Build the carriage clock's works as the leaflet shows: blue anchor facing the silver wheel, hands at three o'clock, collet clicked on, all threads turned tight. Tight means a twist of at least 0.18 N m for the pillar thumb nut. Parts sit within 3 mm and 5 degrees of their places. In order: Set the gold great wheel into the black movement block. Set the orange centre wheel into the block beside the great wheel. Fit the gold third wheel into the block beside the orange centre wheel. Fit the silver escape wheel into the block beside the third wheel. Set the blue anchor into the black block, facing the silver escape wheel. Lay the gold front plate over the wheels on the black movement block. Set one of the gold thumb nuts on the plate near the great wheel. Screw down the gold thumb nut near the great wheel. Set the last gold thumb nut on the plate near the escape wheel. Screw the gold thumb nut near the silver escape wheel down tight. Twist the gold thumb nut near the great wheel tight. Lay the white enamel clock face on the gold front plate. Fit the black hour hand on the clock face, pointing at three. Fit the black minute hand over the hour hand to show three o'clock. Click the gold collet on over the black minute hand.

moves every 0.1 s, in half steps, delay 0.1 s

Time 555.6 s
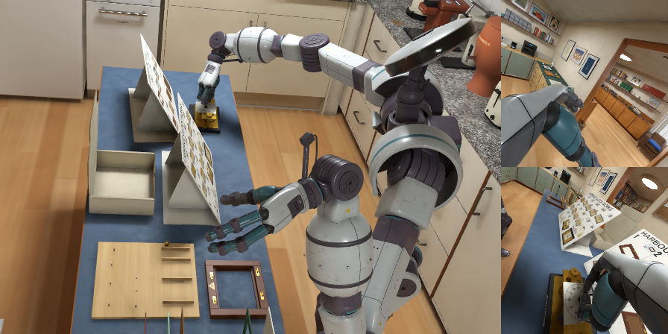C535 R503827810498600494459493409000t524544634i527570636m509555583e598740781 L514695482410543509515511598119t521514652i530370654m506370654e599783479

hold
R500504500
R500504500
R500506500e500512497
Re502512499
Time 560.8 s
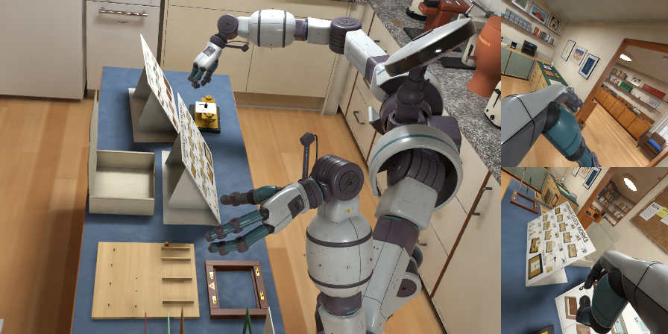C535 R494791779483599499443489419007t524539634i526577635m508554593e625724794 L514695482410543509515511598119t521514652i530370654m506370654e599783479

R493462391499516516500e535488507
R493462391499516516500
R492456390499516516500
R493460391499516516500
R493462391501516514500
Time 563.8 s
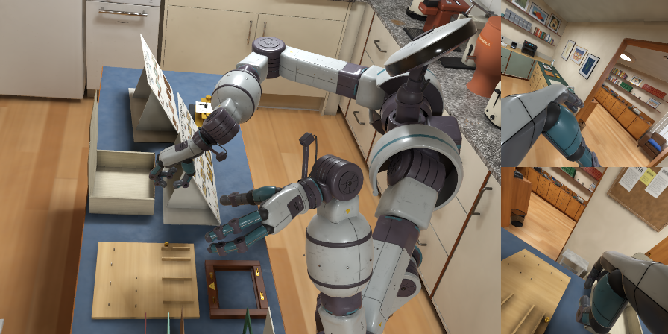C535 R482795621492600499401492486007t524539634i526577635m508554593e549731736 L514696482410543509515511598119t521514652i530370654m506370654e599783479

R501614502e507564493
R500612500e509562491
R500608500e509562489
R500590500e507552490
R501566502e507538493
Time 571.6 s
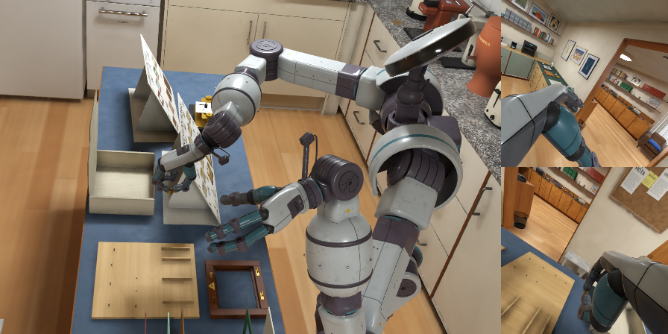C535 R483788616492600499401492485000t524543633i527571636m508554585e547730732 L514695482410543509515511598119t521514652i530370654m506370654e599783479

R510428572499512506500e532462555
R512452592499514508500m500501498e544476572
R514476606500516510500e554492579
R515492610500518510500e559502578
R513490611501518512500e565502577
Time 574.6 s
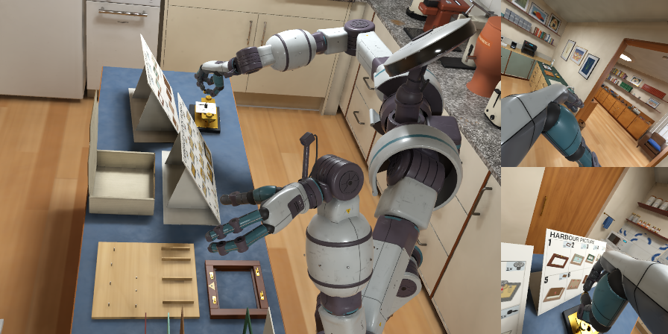C535 R501795778482598509426481564000t524543633i527571635m508554584e637725796 L514695482410543509515511598119t521514652i530370654m506370654e599783479

R510538603496516491500
R510536603496516491500t500503499
R512542602497514490500i501496498m500500499
R510544596497512492500t500504499m500501498
R505562565498510494500m500501497
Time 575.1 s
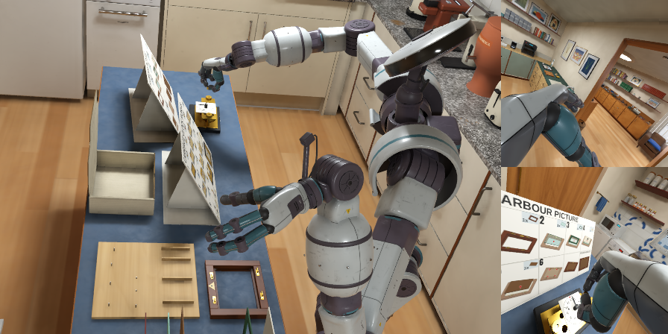C535 R503805805492599507433490574000t524543633i527571635m508554584e638726796 L514695482410543509515511598119t521514652i530370654m506370654e599783479

R502580530
R500576507
R500556500
R500528497
R502510499t500502499i500497498
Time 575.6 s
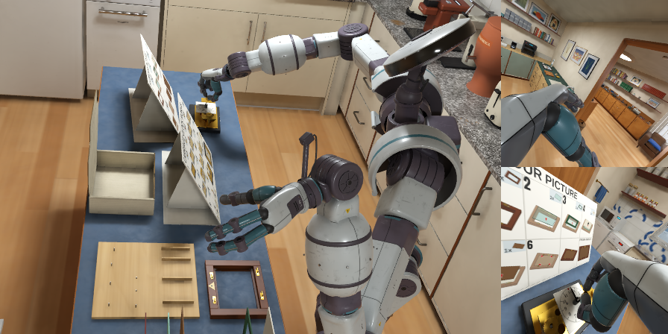C535 R504822811495600506436492576000t524543633i527571636m508555581e634730795 L514695482410543509515511598119t521514652i530370654m506370654e599783479

Rm500499502
hold
R500502500m500499503
R497506500
R497508500e492496499
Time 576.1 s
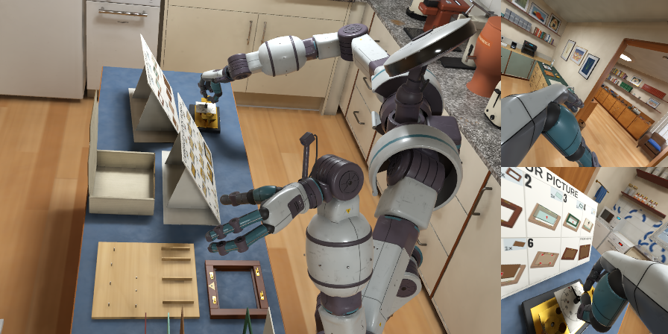C535 R504823811494600506436492576000t524543633i527571635m508554584e634730795 L514695482410543509515511598119t521514652i530370654m506370654e599783479

R496510498
R496508498
R500510497
hold
R500500500
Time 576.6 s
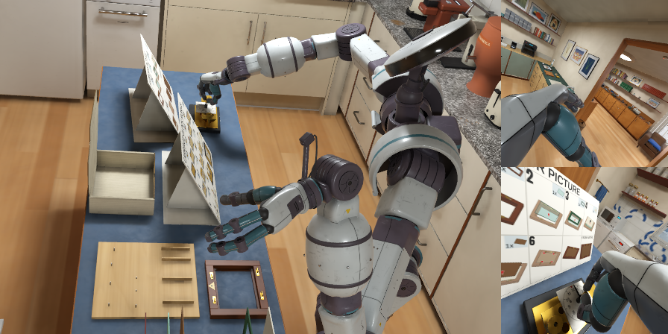C535 R504825811495600506436492576000t524543633i527571635m508554585e632730795 L514695482410543509515511598119t521514652i530370654m506370654e599783479

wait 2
R499502498
R498504501
R498506501
R500506503
hold
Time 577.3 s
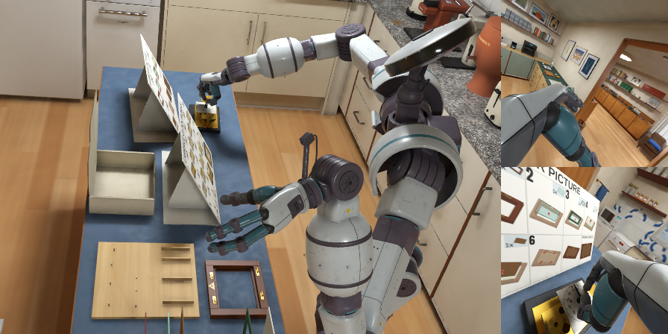C535 R503826811495600506436492576000t524543633i527571635m508554585e632731795 L514695482410543509515511598119t521514652i530370654m506370654e599783479

R501504502
hold
R498504501
R498504501
R500504500
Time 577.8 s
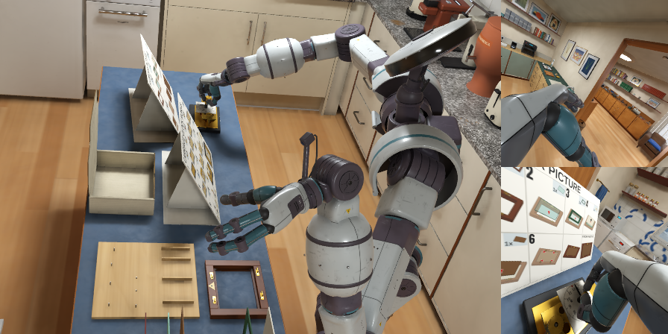C535 R503827811494600506436492576000t524543633i527571635m508554585e631731795 L514695482410543509515511598119t521514652i530370654m506370654e599783479

R500504500
R500504500
R500506500
R500500500
hold
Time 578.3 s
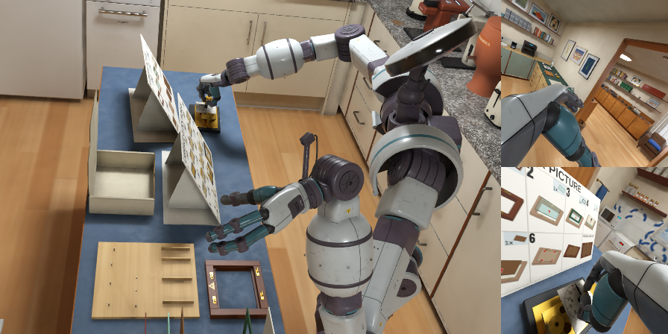C535 R503827811494600506436492576000t524543633i527571635m508554585e631731794 L514695482410543509515511598119t521514652i530370654m506370654e599783479

hold
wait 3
Rt500504499i501495498
Rt500506498i501493497m500501499
R500502500t501508497i502492496m500501497
R500504500m500500496
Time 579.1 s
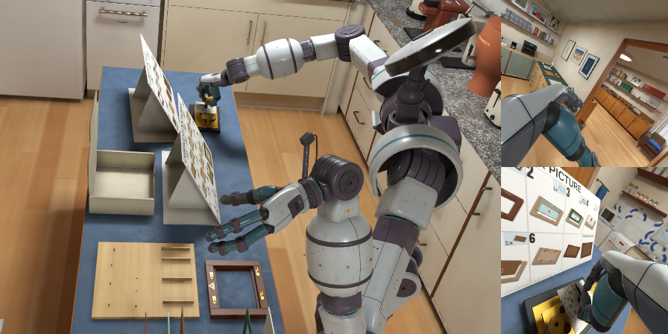C535 R503827811494600506436492576000t524543633i527571635m508555584e631731794 L514695482410543509515511598119t521514652i530370654m506370654e599783479

R500508500i502491495m500500496
R500510500t501510495i502489494m500501497
R500514500t501512495i502488494
R500516500t501513494i502487493
R500516500t502515493i502485491
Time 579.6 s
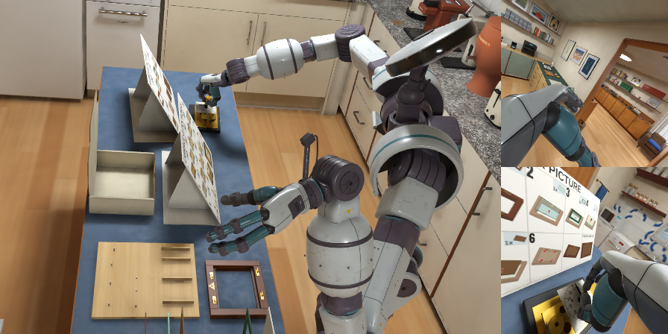C535 R503827811494600506436491576000t524544633i528571635m508556579e631731794 L514695482410543509515511598119t521514652i530370654m506370654e599783479

Rt502516492i502484490
hold
Ri502484491
hold
hold
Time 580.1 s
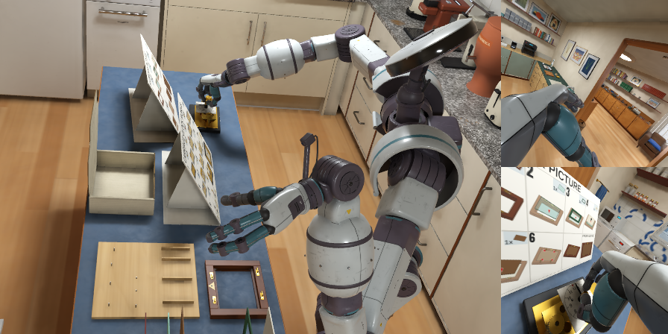C535 R503827811494600506436491576000t524544633i528571635m508556579e631731794 L514695482410543509515511598119t521514652i530370654m506370654e599783479

R500508500
R500504500
R500500500
R500498500
hold
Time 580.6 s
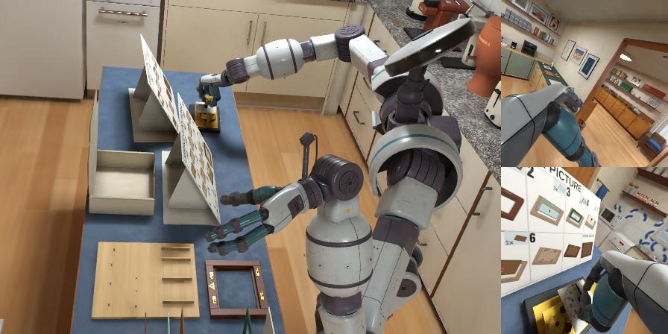C535 R503827811495600506436492576000t524544633i527571635m508556579e631731794 L514695482410543509515511598119t521514652i530370654m506370654e599783479

R500498500t502513494i502487492m500500499
Rt502509496i502490495m500500498
Ri502491495m500500499
Rt501510495i502490494
Rt501512494i502488493
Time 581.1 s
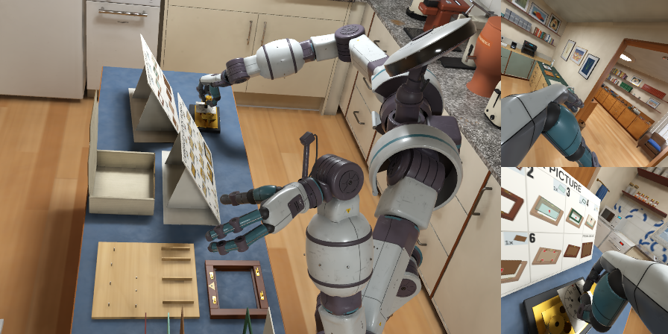C535 R503827811494600506436492576000t524543634i527571636m508556578e631731794 L514695482410543509515511598119t521514652i530370654m506370654e599783479

Rt502514494i503487492
Rt502515493i503485491
Rt501509496i501492495
Rt499500499i499499499
Rt500499500i500501500
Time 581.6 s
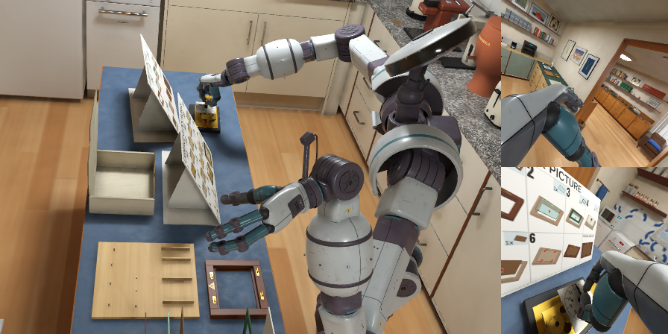C535 R503827811494600506436492576000t524544634i527571636m508556578e631731794 L514695482410543509515511598119t521514652i530370654m506370654e599783479

Rt500498500
Ri500502500
Rt500498500i500503500m500500502
Rt500495500i499506500m500499507
Rt500494500i499507500m500498509
Rt500496500m500498509
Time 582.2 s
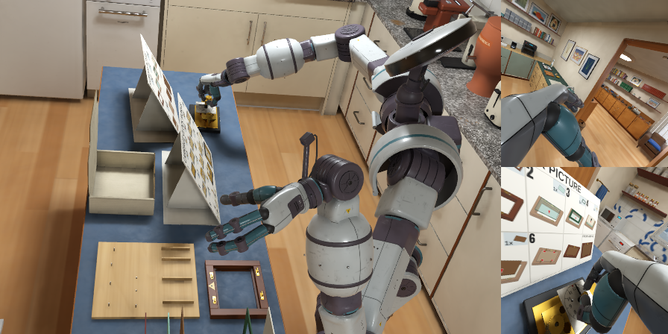C535 R503827811494600506436492576004t524541634i527575636m508555580e631731794 L514695482410543509515511598119t521514652i530370654m506370654e599783479

Rm500500507
Rm500501505
Ri500500499m500501504
R500490500
R501470502
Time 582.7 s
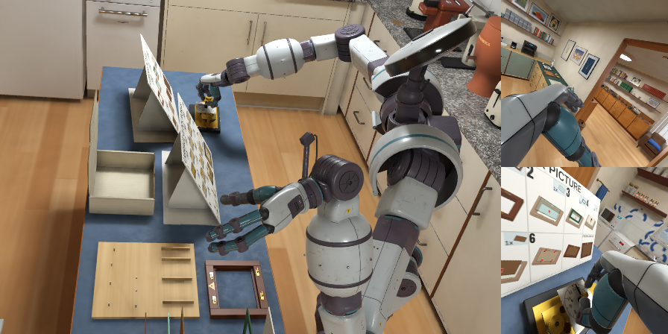C535 R503827811494600506436492576011t524536634i526580636m508555592e631731794 L514695482410543509515511598119t521514652i530370654m506370654e599783479

R506448505
R519434513
R528434522
R529446523
R522464516
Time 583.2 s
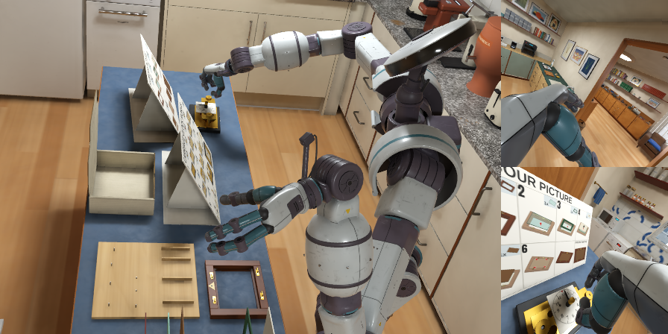C535 R506814814494600507436491576011t524537634i526580635m508555593e638728796 L514695482410543509515511598119t521514652i530370654m506370654e599783479

hold
R500498503
R497502500
hold
R508498497500496500500t500497499i499503500
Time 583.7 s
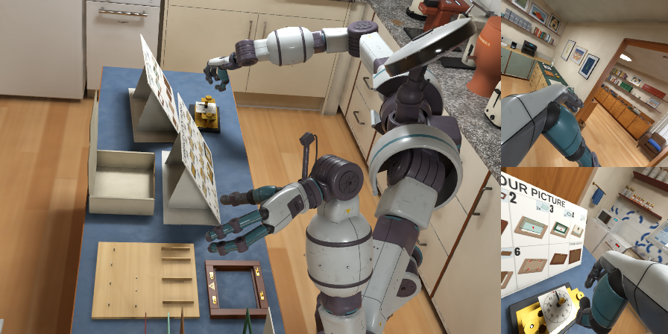C535 R509810816494600506436492576011t524537634i526580635m508555593e642726796 L514695482410543509515511598119t521514652i530370654m506370654e599783479

R523494494500486500500t500493501i499507500
R539492489500476500500t500490501i499510500
R553490484500468500500t500491502i499508500
R560490481500462500500t500495500
R560488481498460501500t501498499
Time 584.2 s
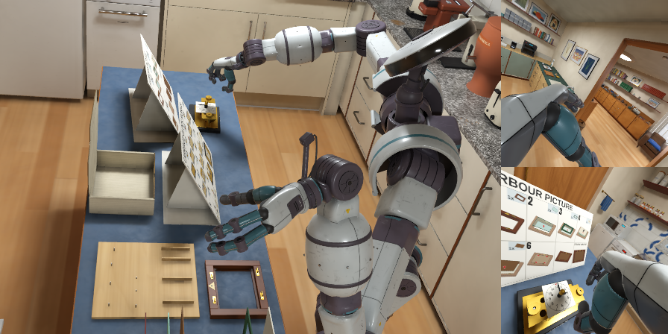C535 R516808814494600506425492566025t524527635i525589635m508555593e651725797 L514695482410543509515511598119t521514652i530370654m506370654e599783479

R553490484498464501500t500499498
R541492488497474500500
R527496493497482500500
hold
R503500500
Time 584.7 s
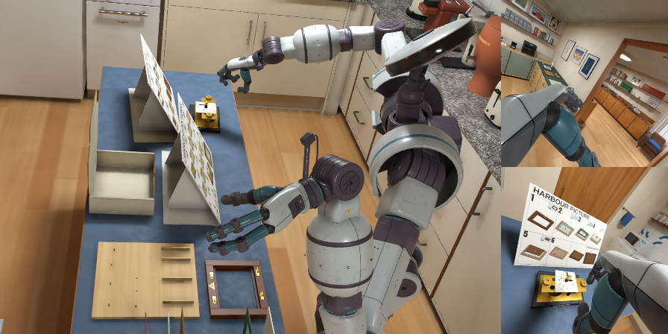C535 R528806810492600504410492543028t524525633i525591635m508555593e667721796 L514695482410543509515511598119t521514652i530370654m506370654e599783479

hold
hold
R496488474505498504500t500497504i499503503
R490476445509494509500t496494510i498506509
R488464418512492513500t496494510i498504507
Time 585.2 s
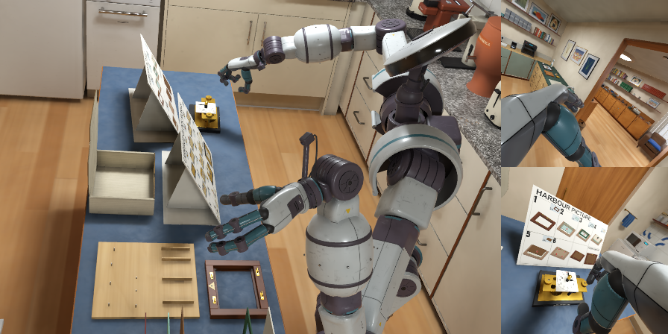C535 R528805809491600504410491542028t524524634i524592636m508555593e668721796 L514695482410543509515511598119t521514652i530370654m506370654e599783479

R486458404516490516500t499496505i499504505
R482454397517490517500t501498502
R480454396517490517500
R481458398514488517500
R481460398513488515500
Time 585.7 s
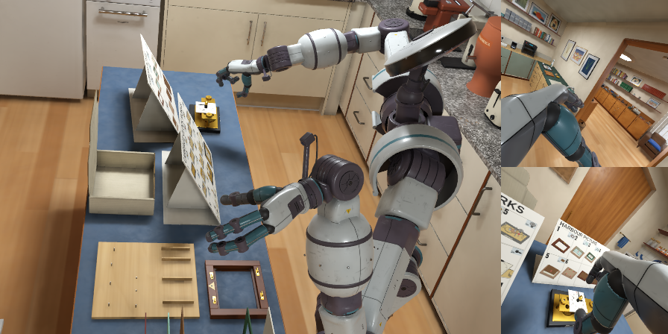C535 R524794785477596516409473532038t522518643i523598644m508555593e669720796 L514695482410543509515511598119t521514652i530370654m506370654e599783479

R480462396511488512500
R478464395508486511500
R478468395505486506500
R479472395502484503500
R476474394500484503500
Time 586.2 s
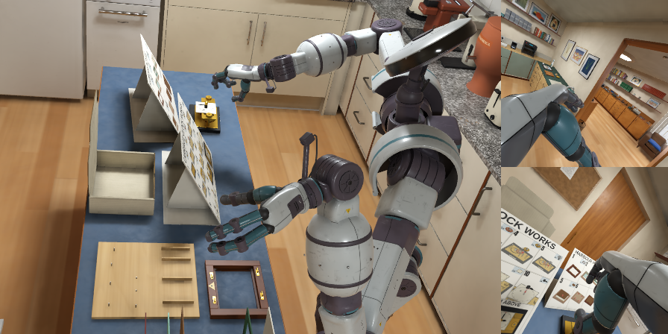C535 R518784758464591521410460518039t522518644i523598644m508555593e662722797 L514695482410543509515511598119t521514652i530370654m506370654e599783479

R476474394498484501500e441506503
R477476396497484500500e434498501
R477474403497484500500
R483482418497488500500
R489488444499492498500
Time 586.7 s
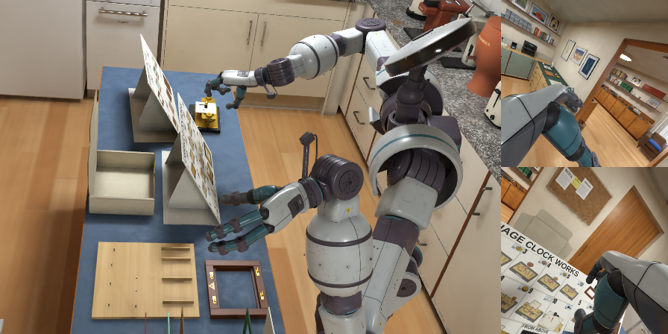C535 R512777729461591514409460505039t522518644i523598644m508555593e643723797 L514695482410543508515511598119t521514652i530370654m506370654e599783479

R495492472
R499496491
R500500500498498501500
hold
hold
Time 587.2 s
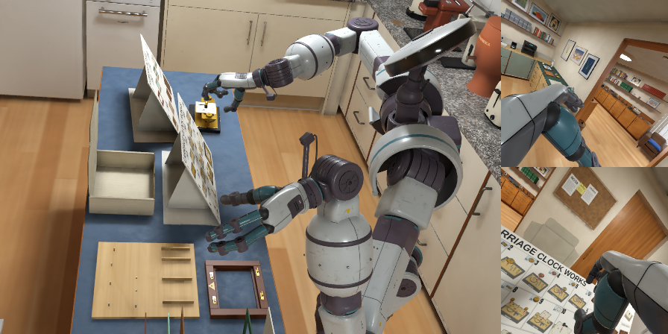C535 R511775723460591513408460502039t522518644i523598644m508555593e640723796 L514695482410543509515511598119t521514652i530370654m506370654e599783479

hold
hold
hold
hold
hold
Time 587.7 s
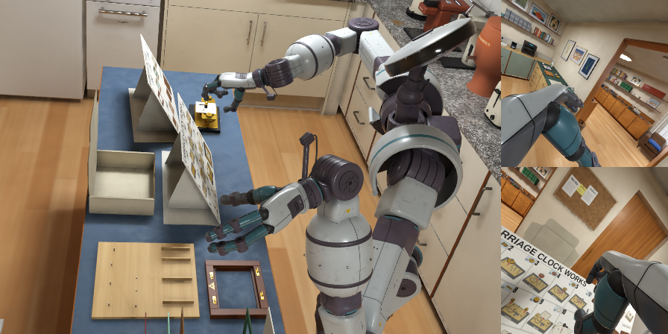C535 R511775723460591513409460502039t522518644i523598644m508555593e640723796 L514695482410543509515511598119t521514652i530370654m506370654e599783479

hold
hold
hold
hold
hold
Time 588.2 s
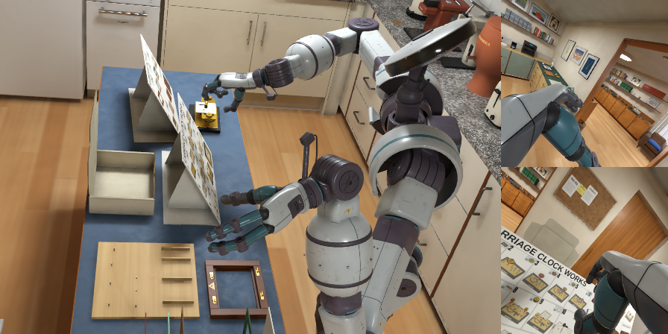C535 R511775723460591513409460502039t522518644i523598644m508555593e640723796 L514695482410543509515511598119t521514652i530370654m506370654e599783479

done
